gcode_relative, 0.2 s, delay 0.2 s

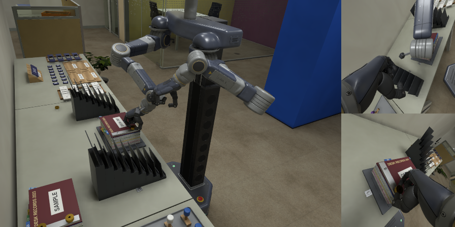R 362 84 97, -1 0 -100, 54 -84 0, 10, tips 17 30 106, 18 63 108, 6 45 63, -10 42 56, -22 42 51. L 313 293 317, 0 -1 -100, -81 59 0, 23, tips 17 -20 106, 17 -73 108, 6 -43 74, -10 -40 66, -21 -39 60. Base. Camera 745 1070 795, -45 -74 -49, -87 48 6

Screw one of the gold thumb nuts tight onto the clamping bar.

T1 G91 G1 X1.3 Y-0.9 Z-0.5 A-0.4 B-0.3 C17.6 S12.3
T1 M100 (thumb) -0.4 -3.2 1.3
T1 M100 (index) -0.1 4.5 1.2
T1 M100 (ring) 0.0 -1.8 0.0
T2 G91 G1 X0.0 Y0.0 Z0.0 A0.0 B0.0 C0.0 S23.1
